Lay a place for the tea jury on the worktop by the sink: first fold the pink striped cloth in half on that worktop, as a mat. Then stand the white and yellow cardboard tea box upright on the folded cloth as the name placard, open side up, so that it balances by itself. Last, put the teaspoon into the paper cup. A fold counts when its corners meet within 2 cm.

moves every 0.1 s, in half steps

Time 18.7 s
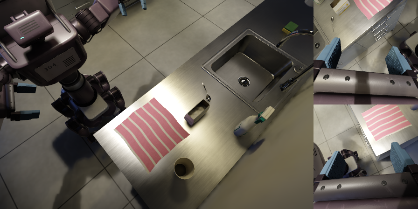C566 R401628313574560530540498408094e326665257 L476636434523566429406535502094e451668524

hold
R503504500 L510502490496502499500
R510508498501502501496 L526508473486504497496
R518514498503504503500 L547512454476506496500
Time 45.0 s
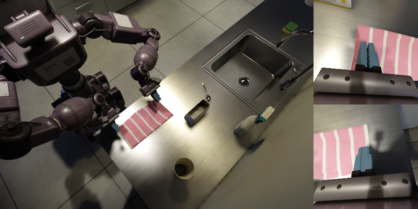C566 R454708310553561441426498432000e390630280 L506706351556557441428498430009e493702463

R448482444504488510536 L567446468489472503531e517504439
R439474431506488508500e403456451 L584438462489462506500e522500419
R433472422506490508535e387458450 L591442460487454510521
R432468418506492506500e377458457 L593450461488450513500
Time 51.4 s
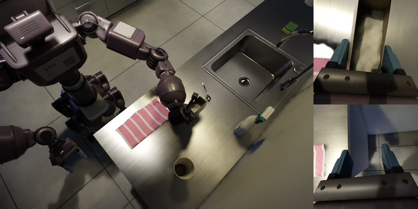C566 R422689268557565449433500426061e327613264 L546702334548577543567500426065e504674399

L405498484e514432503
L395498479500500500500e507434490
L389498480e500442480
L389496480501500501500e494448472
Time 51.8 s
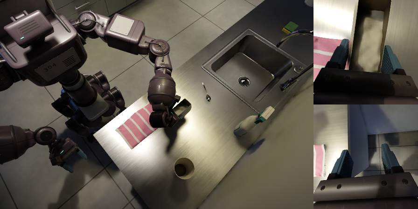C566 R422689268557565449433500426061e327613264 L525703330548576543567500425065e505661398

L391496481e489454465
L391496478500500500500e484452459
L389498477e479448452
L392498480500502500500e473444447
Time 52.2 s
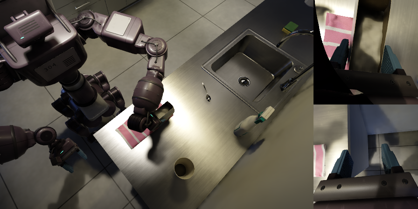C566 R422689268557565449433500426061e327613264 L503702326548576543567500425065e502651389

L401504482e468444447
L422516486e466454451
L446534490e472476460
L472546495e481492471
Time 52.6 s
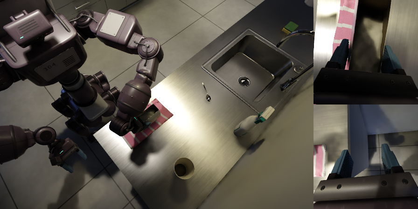C566 R421689268557564449433500426061e327613264 L486706324549576543566500425065e496642380

L490542496e485492478
L499530499e488492486
L499522501e494500492
L500516500500500500525
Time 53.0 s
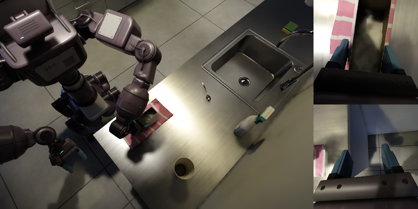C566 R421689268557564449433500426061e327613264 L485713323548576543566500425065e494641376

L501510499
L501502499
hold
hold
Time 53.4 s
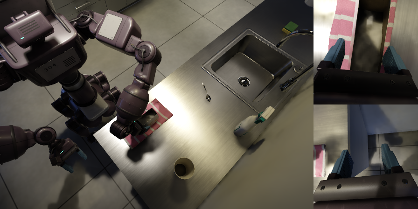C566 R421689268557564449433500426061e327613264 L485714323548576543566500425086e494642376

hold
L499492499e497488497
L497472497e491464495
L494448494e487446496
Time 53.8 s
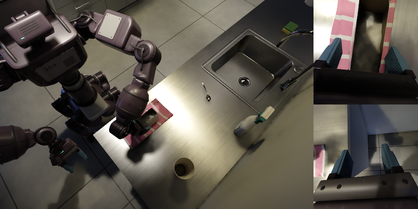C566 R422689268557565449433500426061e327613264 L485712323548576543566500425090e493639375

L490432493e482432496
L489432492e480434498
L491444492e486452500
L496466496e494476500
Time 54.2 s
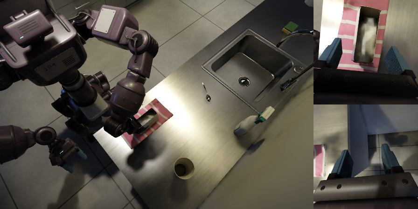C566 R421689268557565449433500426061e327612264 L483699322549576543566500425090e489627375

hold
L500496500
hold
hold
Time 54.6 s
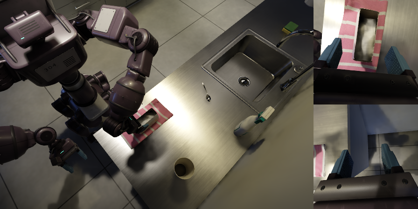C566 R421689268557565449433500426061e327613264 L483697321548576543566500425090e489625375

hold
L501502499
L501502499
hold
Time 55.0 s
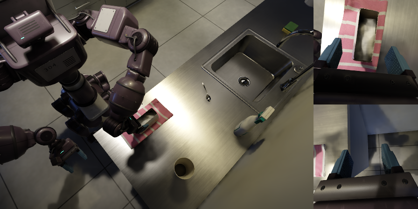C566 R421689268557565449433500426061e327613264 L483697321548576543566500425090e489625375

hold
hold
L506500517500500508497
L513498538500500517500
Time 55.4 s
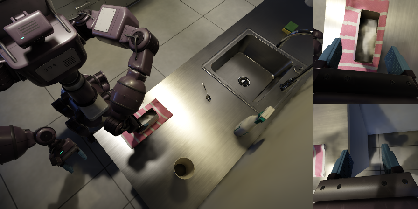C566 R421689267557565449433500426061e327613264 L483697323546578543566503425090e490625376

L524498567498496528500
L529498589495492537484
L532496603490488543500e561494633
L532496605485484547491e554498646
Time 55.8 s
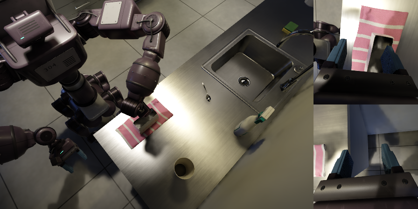C566 R421689267557565449433500426061e327613264 L489697342520589540568517429065e502625397

L529496600481480546500e543504652
L530500590477476544492e531516649
L534498574473470540500e517514641
L539498563470468537492e506512633
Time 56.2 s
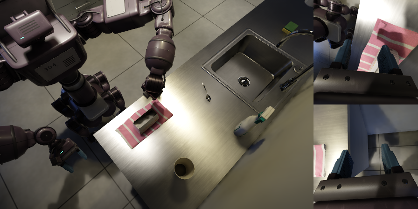C566 R422689268557565449433500426061e327613264 L496696360485596523574527438049e509627429

L548496551468466530500
L556498543465464525493
L567500537465460519500
L580500535464458515494
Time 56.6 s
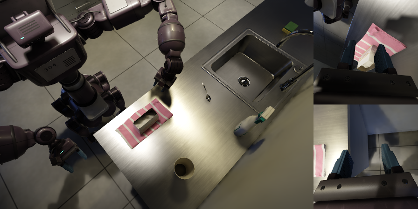C566 R421689268557565449433500426061e327613264 L509696369466594492584526453035e507629452

L594502535466456509500
L604506536469456503500
L613510539472458498500e481504548
L615512542474460495500e485500536
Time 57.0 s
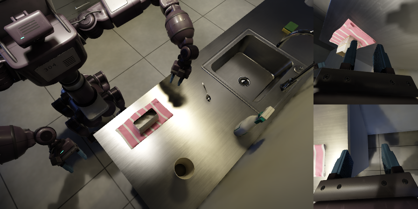C566 R421689268557565449433500426061e327613264 L531697376472588461595520475035e503631466

L614514546480460492500
L614520549486462489500
L614522554491464486500
L610524556495468485500
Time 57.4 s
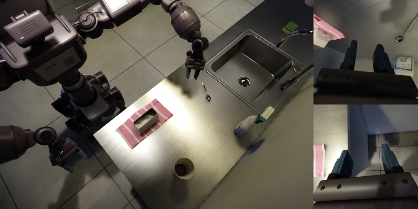C566 R422689268557565449433500426061e327613264 L555701387491585448599510500035e502633470

L599524556498472484500
L584522551500476486500
L564518540501482490500e503502494
L543514527501488493500e503500491
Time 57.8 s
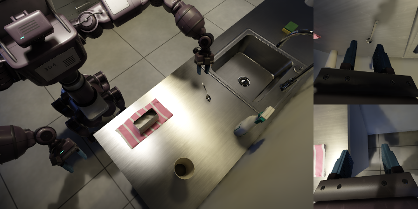C566 R422689268557565449433500426061e327613264 L572705397507585447599502516035e502635470

L521506512501494496500e500500497
hold
hold
hold
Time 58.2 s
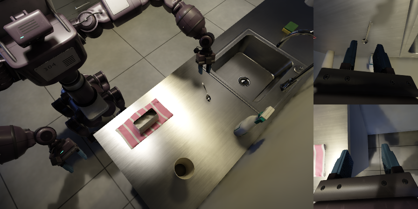C566 R422689268557565449433500426061e327613264 L573706398509585448598501518035e503635469

hold
hold
L500498500
L499498499
hold
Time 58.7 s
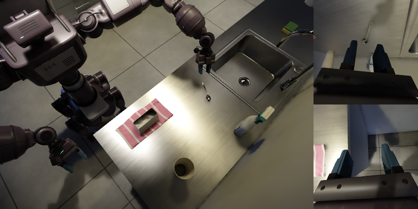C566 R421689268557565449433500426061e327613264 L573706398509585448598501518035e502635469

hold
hold
hold
L503512491
L508526480
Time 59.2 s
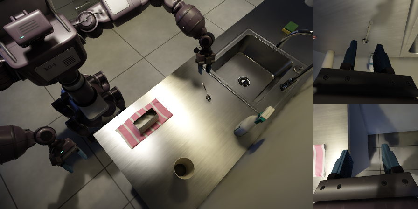C566 R421689268557565449433500426061e327612264 L573706398509585448598501517035e503635469

L512542467500498497500
L516550463
L513548466
L511542474500500500495
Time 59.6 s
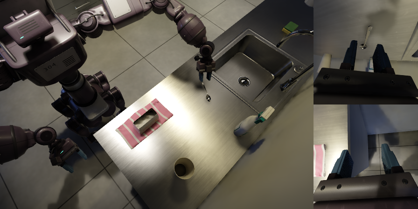C566 R421689268557565449433500426061e327613264 L576716391510585448598499518035e507641461

L505534483
L503532491500498500491
L500528497
L500524497
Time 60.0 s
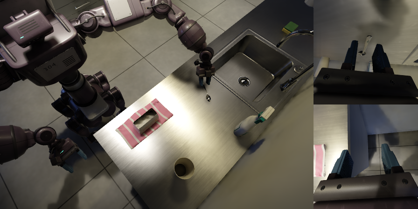C566 R421689268557565449433500426061e327612264 L577723388510585448598500519026e508646458

L500514500
hold
hold
L500500500500500500474
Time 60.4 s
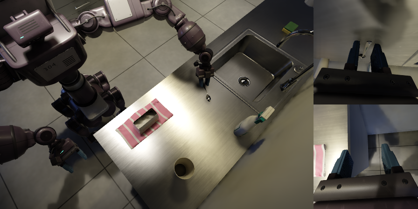C566 R421689268557565449433500426061e327612264 L577724388510585448598499519026e508647458

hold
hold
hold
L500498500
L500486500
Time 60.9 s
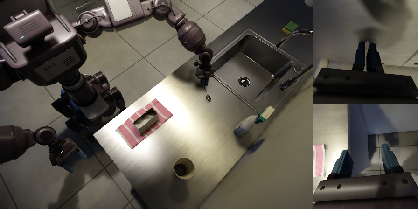C566 R421689268557565449433500426061e327613264 L577724388510585448598500519008e508647458

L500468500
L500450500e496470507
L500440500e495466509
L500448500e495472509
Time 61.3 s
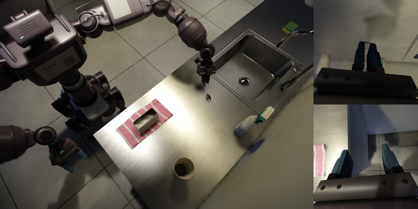C566 R421689268557565449433500426061e327613264 L577715388511585448598499519009e507641459

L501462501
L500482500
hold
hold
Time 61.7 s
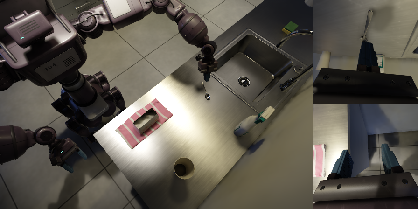C566 R421689268557565449433500426061e327613264 L577710388510585448598500519000e507639460

hold
hold
L500500500500500500533
hold
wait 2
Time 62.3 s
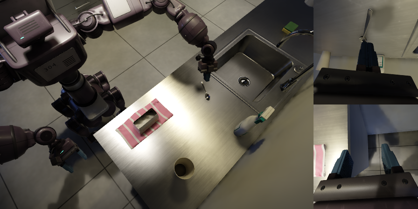C566 R421689268557565449433500426061e327613264 L577710388510585448598500519006e507639460

hold
hold
hold
hold
L499508501
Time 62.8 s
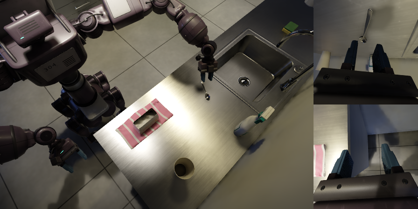C566 R421689268557565449433500426061e327613264 L577710388510585448598500519033e507639460

L499524501
L497538503
L499544504500502500500
L497540503
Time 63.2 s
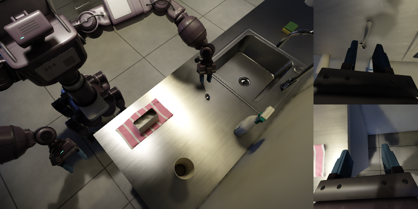C566 R421689268557565449433500426061e327613264 L576717389510585448598500518033e507642460

L499536501
L500530500500500500497
L500528500
L500520500
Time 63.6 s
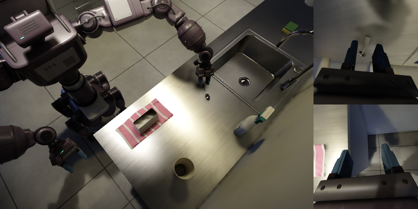C566 R421689268557565449433500426061e327613264 L576724389510585448598500518033e508646458

hold
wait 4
L500504500500500500492
L500506500500500500470
hold
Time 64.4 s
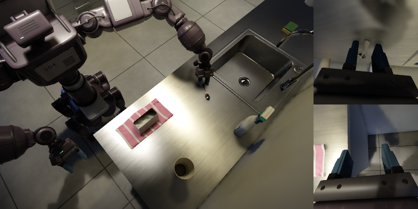C566 R421689268557565449433500426061e327613264 L576724389510585448598499518030e508647458

hold
L496506499500500503500
hold
hold
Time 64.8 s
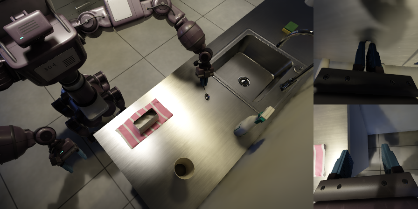C566 R421689268557565449433500426061e327613264 L576724389510585448598499518007e508647458

L499502499
L499490499
L499470499
L501448499e493466507
L500438500
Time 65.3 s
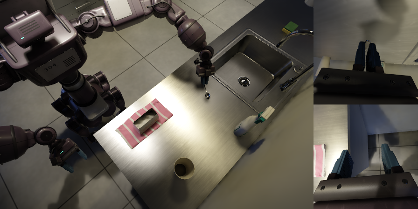C566 R421689268557565449433500426061e327613264 L576719389510585448598500518007e507643459

L500446500
L500462500
L500480500
hold
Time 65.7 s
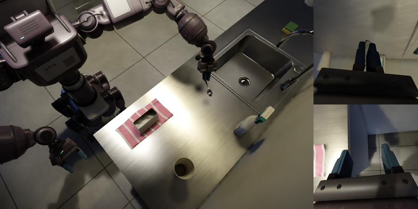C566 R421689268557565449433500426061e327613264 L576710389510585448598500518007e506639461

hold
hold
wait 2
L494486486500508494500
L488468472500518489500
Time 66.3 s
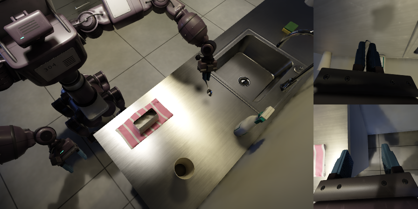C566 R421689268557565449433500426061e327613264 L576710388510585448599499516007e506639461

L478446454500528480500
L471434441498538473500
L469426431499544466500
L470428427501544465500
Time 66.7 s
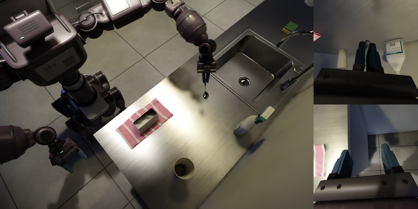C566 R421689268557565449433500426061e327613264 L570697377511583445598480491007e506635461

L470428424501544462500e500472483
L470432424502544460500e501474479
L472434426502542460500
L473440424503540459500
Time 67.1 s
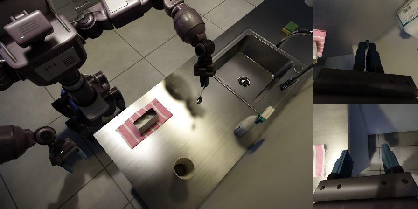C566 R421689268557565449433500426061e327613264 L564682361516580442581455462007e506630457

L474440423503540459500
L474442423505540457500
L473446421506538456500
L474450420505536455500e505482455
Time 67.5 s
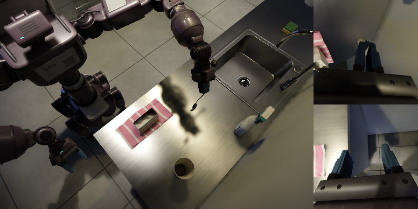C566 R421689268557565449433500426061e327613264 L558670345523576439549437440007e507628450

L474454420505536455500
L473456418508536455500
L471462417508534455500
L471464414508534455500
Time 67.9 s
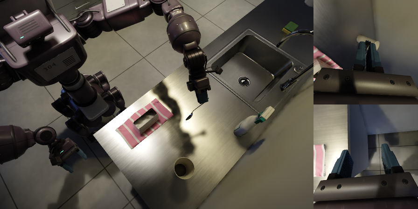C566 R421689268557565449433500426061e327613264 L553661327531570436509430429007e508625439

L470468416509532453500e499484438
L469472414510532452500e496484435
L466476412510532452500e494486428
L467482410510530452500e491490428
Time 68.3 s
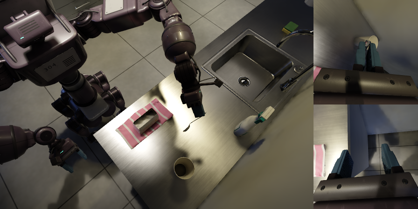C566 R421689268557565449433500426061e327613264 L546654309538562432468440427007e507622425

L467488410510528452500e489492425
L463494409512528450500
L461500407515526450500
L461506407515526450500
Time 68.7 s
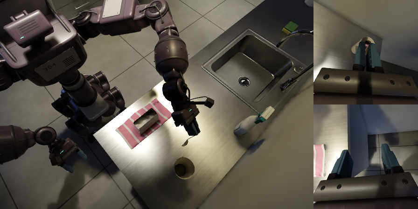C566 R421689268557565449433500426061e327613264 L538653290545554429436465432007e504621408

L463512409513524452500
L466518417513520454500
L470516436511514466500
L481512457507510476500
